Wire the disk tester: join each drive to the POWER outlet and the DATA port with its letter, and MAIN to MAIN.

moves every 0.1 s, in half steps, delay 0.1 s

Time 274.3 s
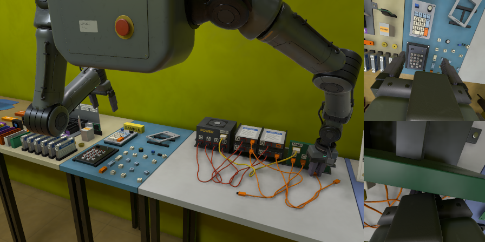C521 R630649482501598521600500496020e594534421 L411597529510597524591500460094e396573434

R500500500500500500480
R500500500
hold
hold
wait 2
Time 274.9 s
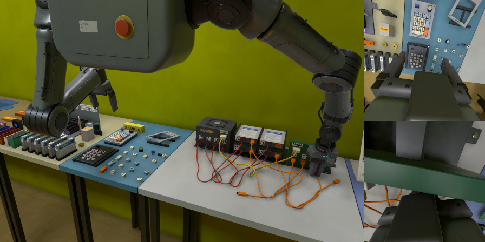C521 R630649482501598521600500496014e594534422 L411597529511597524591500460094e396573434

hold
hold
R501488497
R501474493
R500456488
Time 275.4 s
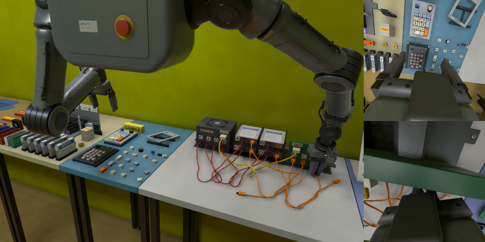C521 R630646481501598521600500496013e595532419 L411597529511597524591500460094e396573434

R498442488
R493428495500502500500
R486422503500504500500
R475434509500508500500
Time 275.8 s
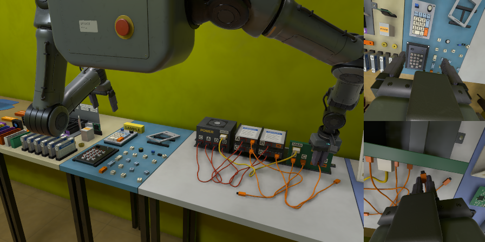C521 R629633480502598521600500495013e599525411 L411597529511597524591500460094e396573434

R463454516500512500500
R445476524501518502500
R428492532499524503500e499502507
R417500536498526501500e496512518
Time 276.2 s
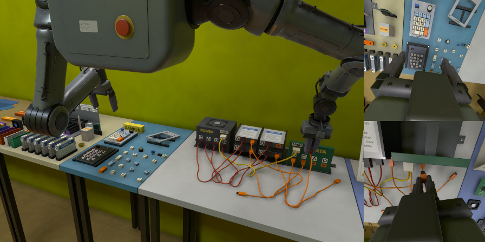C521 R619625484504598521599500483013e601520406 L411597529511597524591500460094e396573434

R414500540500528500500e494518522
R420502534500526500500
R435504528500520500500
R456514523500512500500
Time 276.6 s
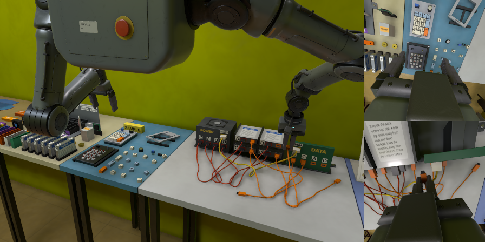C521 R599625492508598519593500462013e600525412 L411597529510597524591500460094e395573434

R470522520500506500500
R485520518
R497512515
hold
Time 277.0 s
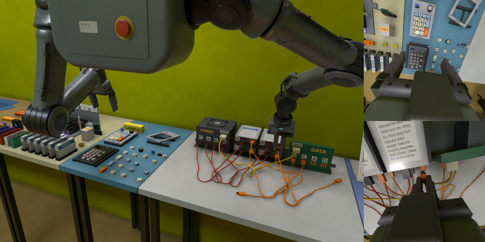C521 R595629496509598519592500460013e598528416 L411597529510597524591500460094e395573434

R501500502
R500500500
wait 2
R503500505
R504500511501500502500
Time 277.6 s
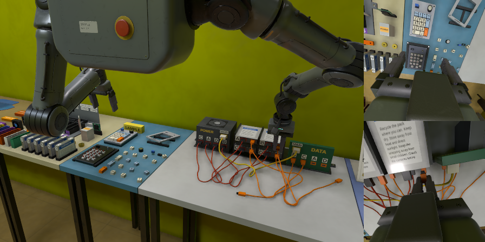C521 R595629497509598519592500460013e597529417 L411597529511597524591500460094e395573434

R508498518503500501500
R508496523
R512492530503500498500
R518488540507500496500
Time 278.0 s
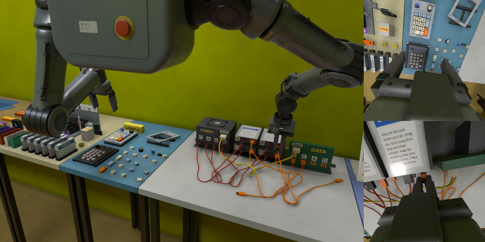C521 R596629499508598519592500460013e597529419 L411597528510597523591500460094e395573434

R521486550511502496500
R523484553
R522482547511502496500
R520484544
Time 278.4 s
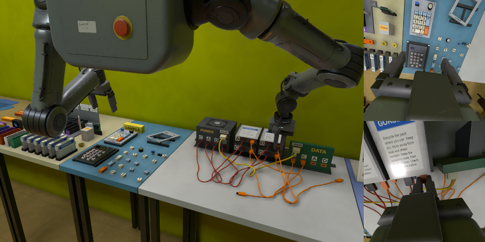C521 R597629500507598518592500460013e596530421 L411598527510597523591500459094e395573434

R509492520509502495500
R500500496503502498500
R497500490
hold
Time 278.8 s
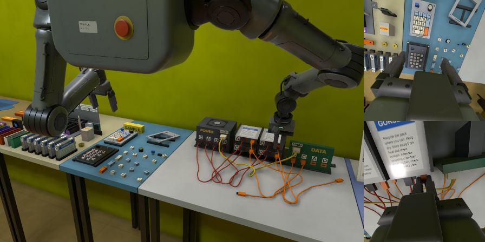C521 R597629500508598519592500460013e597530419 L411597529511597524592500460094e395573434

hold
R496500493
R498500497
R502496508
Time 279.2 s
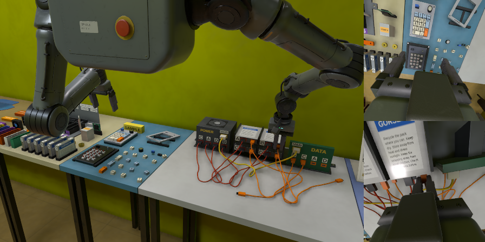C521 R597629500509598520592500460013e597530418 L411597529511597524591500460094e395573434

R508492518
R506496510500500500500
R501498502503500498510
R499500498503500498509
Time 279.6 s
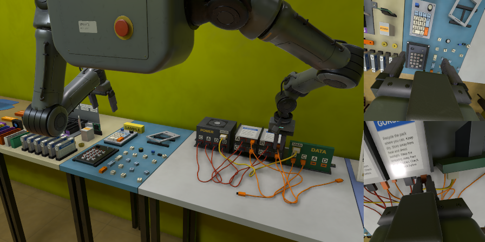C521 R597629500508598519592500460013e596530419 L411597529510597524591500460094e395573434

hold
hold
R501498497
R500488496e505488497
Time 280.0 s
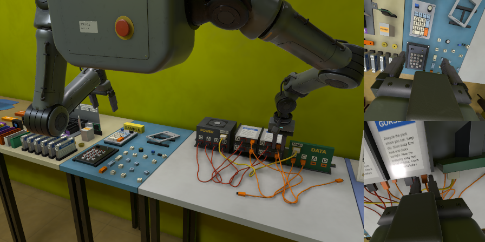C521 R597629500508598519592500460022e597530419 L411597529511597524591500460094e395573434

R496480493500498500500e508484493
R491480489500492500500
R485488481498488501500
R479494475498480501500
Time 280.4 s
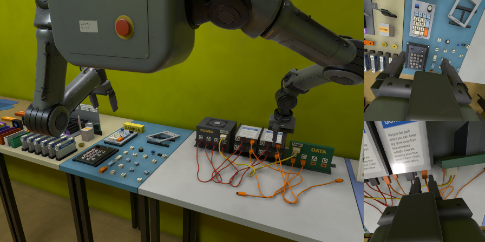C521 R595625498508598520593500464022e598527417 L411597529511597524591500460094e396573434

R473498469499472498500
R470500467499466498500
R469500465498466501500
R469500465498466501500
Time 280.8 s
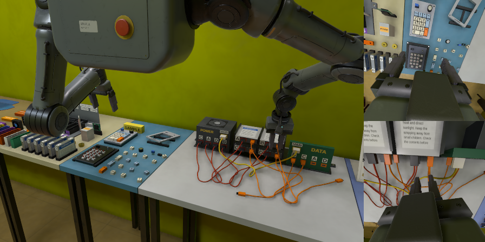C521 R589625491504598520599499485022e599525412 L411597529511597524591500460094e396573434

R468500463499464498500
R468500463499466498500
R468500463497466499500
R468500463498466501500
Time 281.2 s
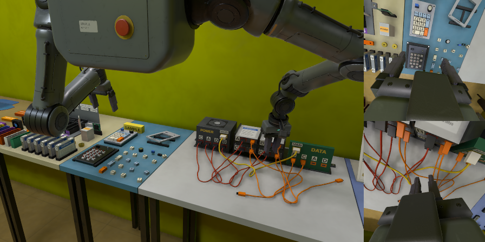C521 R582625483499598519599498512022e600523406 L411597529511597524591500460094e396573434

R468500463498466501500
R468500463499466498500
R469498465499464498500
R469498465497464499500
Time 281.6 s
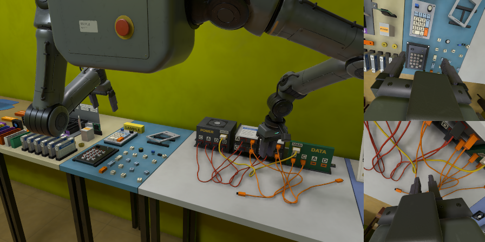C521 R574624474494598517591498541022e601520401 L411597529511597524591500460094e396573434

R468500463498466501500
R469500462498466501500
R469500462497466499500
R468500463499466498500
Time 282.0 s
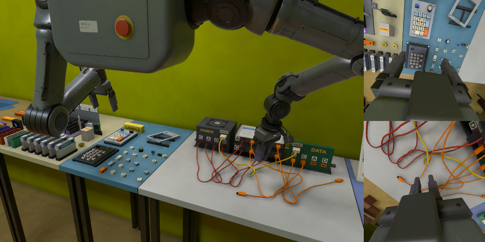C521 R567624465491599513577499564022e601518398 L411597529511597524591500460094e396573434

R468500463499466498500
R469500462497466499500
R469500465498466501500e502492496
R468500463498464501500
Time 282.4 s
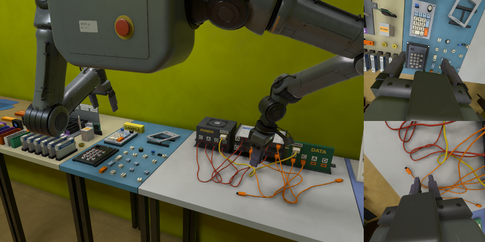C521 R559624457488599509557499582022e602517396 L411597529511597524591500460094e396573434

R470500464499466498500
R474510466499472498500
R478524473500476500500
R481542479498478501500
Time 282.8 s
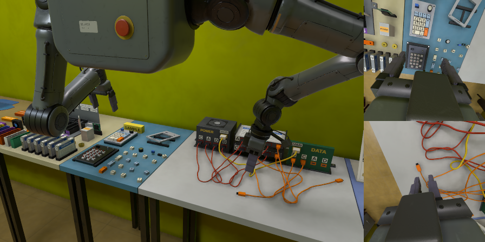C521 R554627450487599506536499593022e601518395 L411597529511597524591500460094e396573434

R485554481497482499500
R489546488500490500500
R493530492500494500500
R498514497
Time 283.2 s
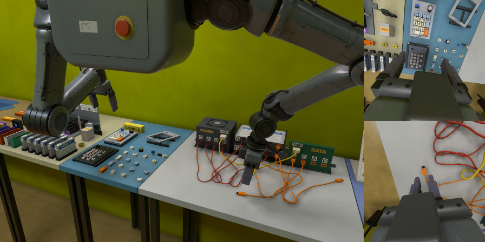C521 R551636447486599504527500596022e599523397 L411597529510597524591500460094e395573434

R500504500
hold
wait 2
R499512503
R498528504500498500500
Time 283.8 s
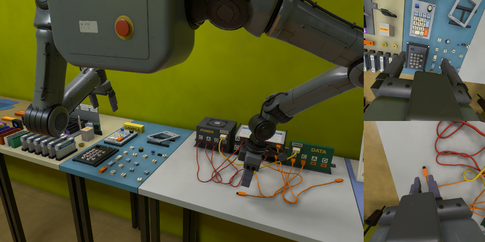C521 R551637447486599503527500596022e599524397 L411597529511597524591500460094e396573434

R498544504
R499552503
R498544501
R500528500502498499500
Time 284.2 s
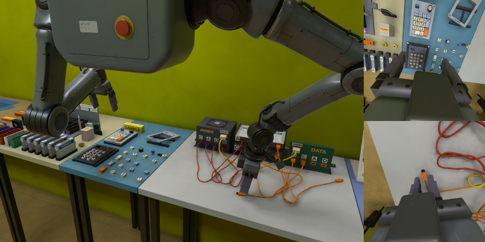C521 R551646448486599503526500597022e597529400 L411597529511597524591500460094e395573434

R502512499
R501502497500500500500
R500500500
R498500501500500500478
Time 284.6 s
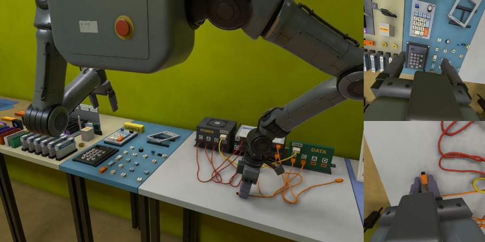C521 R551650447486599504525500597022e596531400 L411597529511597524591500460094e395573434

hold
R500500500
hold
hold
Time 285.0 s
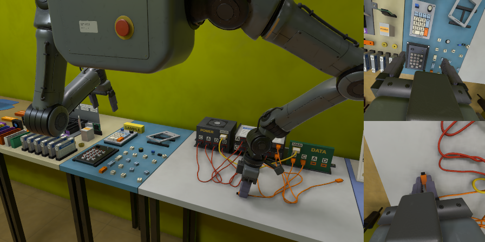C521 R551650448487599504525500597013e596531400 L411597529511597524591500460094e396573434

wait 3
R500488500
R501470502
R505446501500504500500
R508426502500506500500
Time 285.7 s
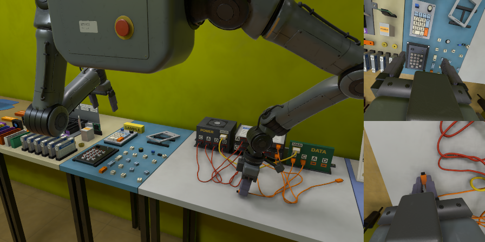C521 R551645448487599504526500597013e598527398 L411597529511597524591500460094e396573434

R513418506500508500500
R516422507498510501500
R522444510498514501500
R531468514500520500500
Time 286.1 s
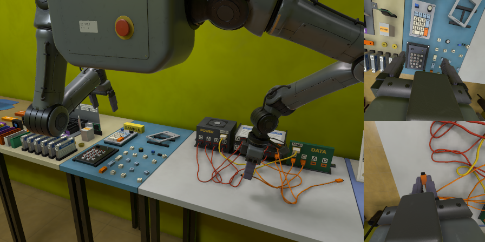C521 R553629449487599505532500595013e601520395 L411597529511597524591500460094e396573434

R540486518500528500500
R550496522500532500500
R552500523500534500500
R553500525500536500500
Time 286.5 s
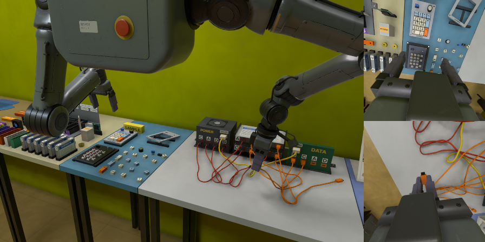C521 R563625453488599507553500585013e602515393 L411597529511597524591500460094e396573434

R553500525500536500500e505488504
R552500523500534500500
R554500522500534500500
R552500523500536500500
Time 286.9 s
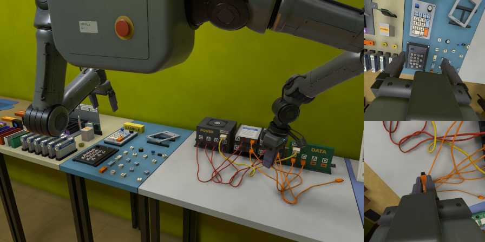C521 R575625459490599510574500567013e602513394 L411597529511597524591500460094e395573434

R553500525500536500500
R553500525500534500500
R552500523500534500500
R552500523499536498500
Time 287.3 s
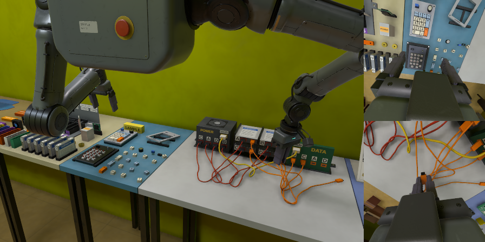C521 R587625464493599512589501545013e602514395 L411597529511597524591500460094e395573434

R554500522499536498500
R552500523502534499500
R552500523502534499500
R554500522500536500500
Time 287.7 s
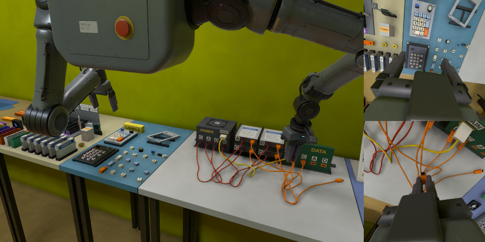C521 R597625469497599514598500522013e602515397 L411597529511597524591500460094e395573434

R554500522500536500500
R553500525500536500500
R554500522500534500500
R552500523500534500500
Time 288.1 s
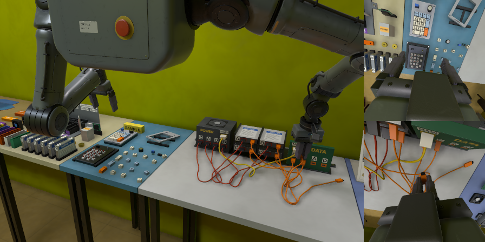C521 R611625474501599514600501491013e602518402 L411597529511597524591500460094e395573434

R551500521499534498500
R548500519499532498500
R539508517500526500500
R530522513500518500500
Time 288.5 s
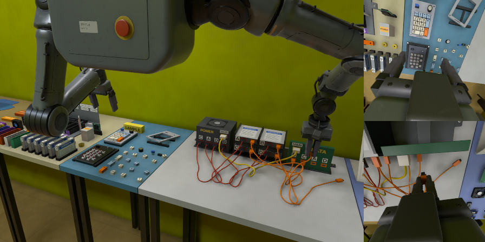C521 R621625478504599513595500469013e602520407 L411597529510597524591500460094e395573434

R521542509500510500500
R516556507
R512560505
R510554506501500497500
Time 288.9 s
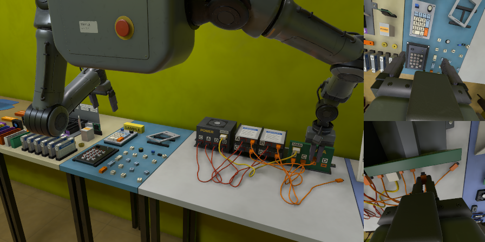C521 R626634481505599513592501460013e599526414 L411597529510597524591500460094e395573434

R509534508
R507516512
R505504509
hold
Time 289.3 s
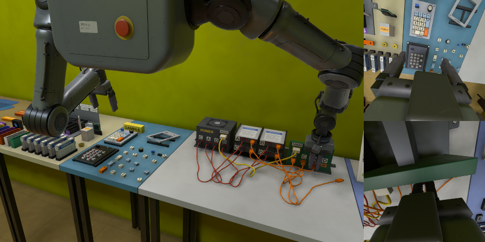C521 R628642483506599513592500460013e596531419 L411597529510597524591500460094e395573434

hold
hold
hold
R503500505
R507500512
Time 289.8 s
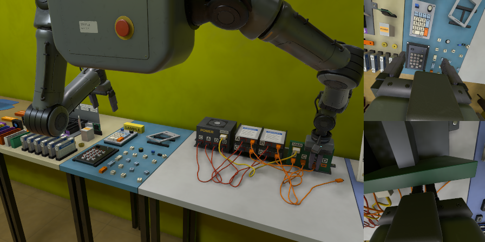C521 R628642483506599513592500460013e596531420 L411597529511597524591500460094e395573434

R508498518e497496523
R507496521502500499500e497496523
R511492528506500499500e496502518
R517490541508500498500e494500522
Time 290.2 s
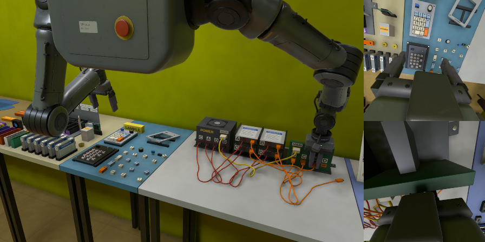C521 R629642485505599512592500460013e595531425 L411597528510597523591500459094e396573434

R522486547509502495500
R522484547510502494500
R522484547
R520484544
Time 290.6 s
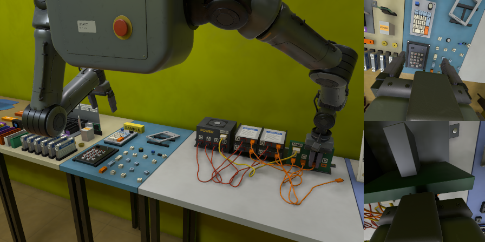C521 R630642486505599512592500460013e594531427 L410598527510597523591500459094e395573434

R509492520507500496500
R500500496503500498500
R498502492
R496502493500500500500
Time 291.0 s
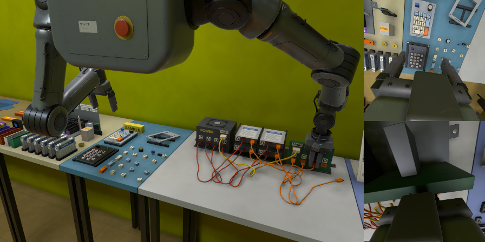C521 R630642486506599513592500460013e595531425 L411597529511597524591500460094e396573434

hold
hold
R503496510
R508494518
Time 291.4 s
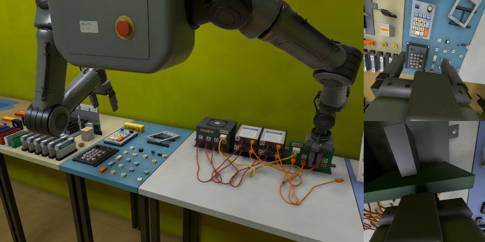C521 R630642486506599513592500460013e595531425 L411597529511597524591500460094e395573434

R504496511
R501500502503500498510
R500500500504500500509
hold
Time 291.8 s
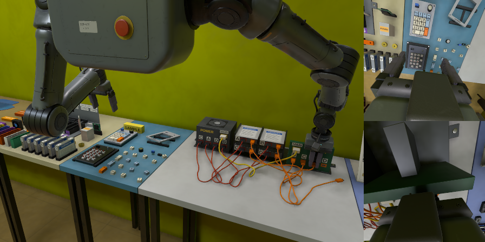C521 R630642486505599513592500460013e595531425 L411597529511597524591500460094e395573434

R500500500
hold
hold
hold
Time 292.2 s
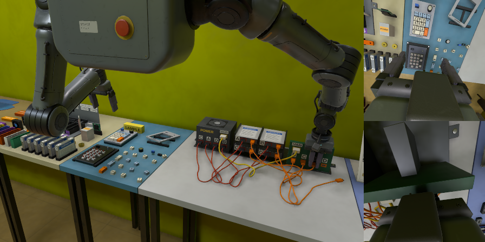C521 R630642486505599513592501460021e595531425 L411597529511597524591500460094e395573434

hold
R499498498
R500488496
R501480493499502498500
R504480491499508498500
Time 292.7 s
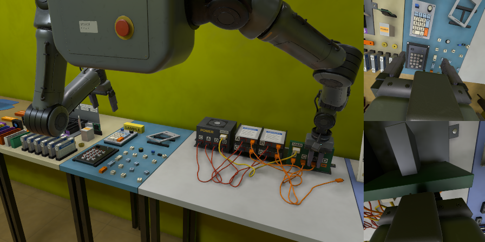C521 R630640486505599513592500460022e596530422 L411597529511597524591500460094e395573434

R507486489500514500500
R514492485501522502500
R521498484501530502500
R526500481500534500500
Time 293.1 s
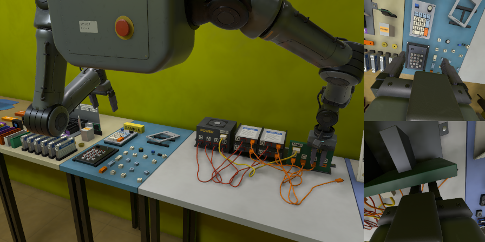C521 R632638483507599512585501448022e597529419 L411597529511597524591500460094e395573434

R526500481498536501500
R525500479498536501500
R525500479500536500500
R527498478500536500500
